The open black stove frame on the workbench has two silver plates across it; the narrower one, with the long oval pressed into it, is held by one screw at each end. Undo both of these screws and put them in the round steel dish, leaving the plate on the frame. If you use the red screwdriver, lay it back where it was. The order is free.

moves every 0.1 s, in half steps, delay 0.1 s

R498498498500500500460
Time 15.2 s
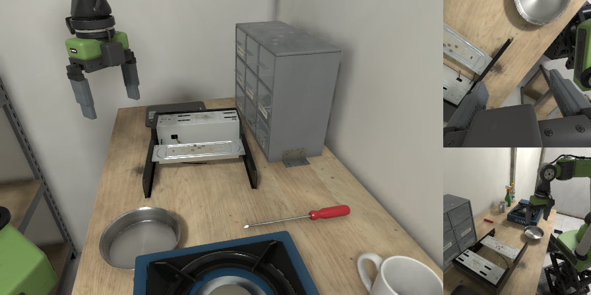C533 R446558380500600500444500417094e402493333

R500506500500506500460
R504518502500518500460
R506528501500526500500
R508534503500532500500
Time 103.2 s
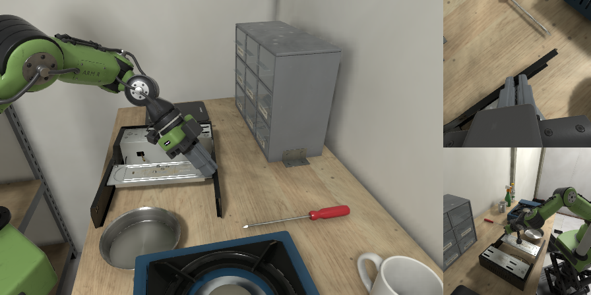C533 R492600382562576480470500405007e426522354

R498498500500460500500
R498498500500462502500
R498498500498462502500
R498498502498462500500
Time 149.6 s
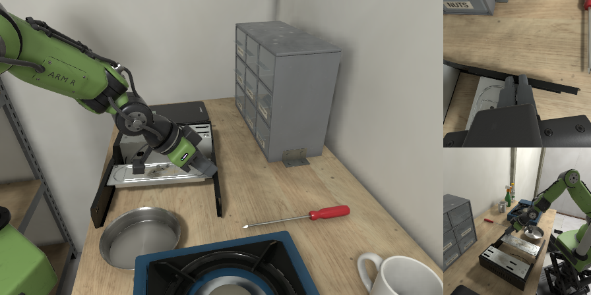C533 R492600384555576533551500414007e432511327

R498496500500478500500
hold
R498496498500500498500
hold
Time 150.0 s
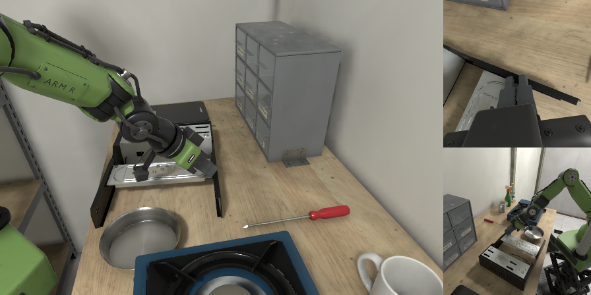C533 R492600384552576538559500420007e433510324

hold
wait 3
R498498496
hold
hold
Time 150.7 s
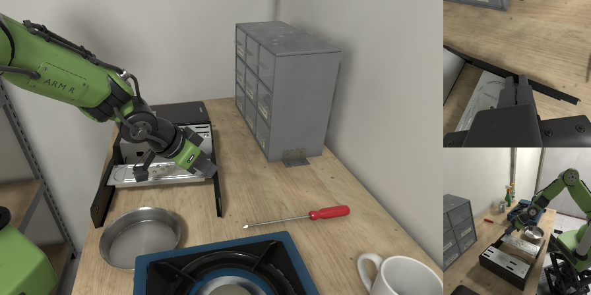C533 R492600384552576539559500420007e433510324

R500498498498500500510
R500498498498500500506
R500498498500500500500
hold
R498498500500508500500
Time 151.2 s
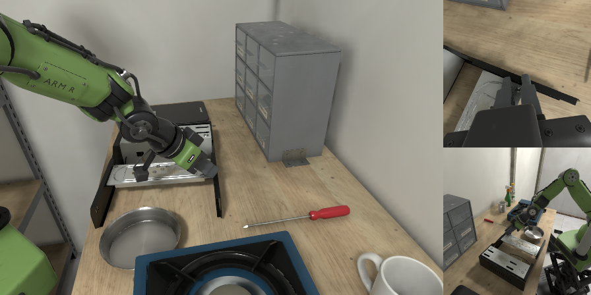C533 R492600384552577538559500420013e433511324

R498496498500524500500
R498496498500536500500
R498496498500538498500
R498498496500538498500
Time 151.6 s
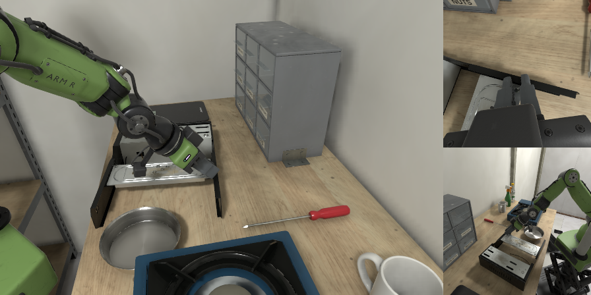C533 R492600383558577528543500410013e431511331

R498498496500540500500
R500496496500540500500
R498496496500540500500
R498498496500538500500
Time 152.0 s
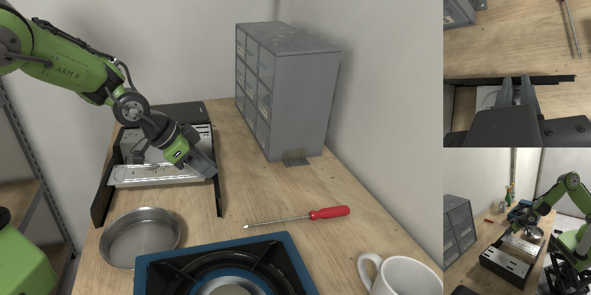C533 R493600383563577510515500401013e428514341

R498498496500538498500
R498498496500540498500
R498496496500540500500
R498496496498538500500
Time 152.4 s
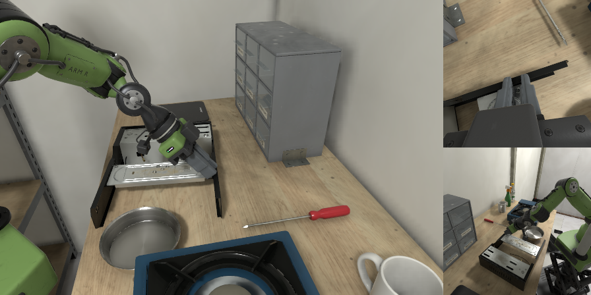C533 R492600382564576491485501401013e427520350

R498498496498538500500
R498498496500530500500
R498498496500514498500
hold
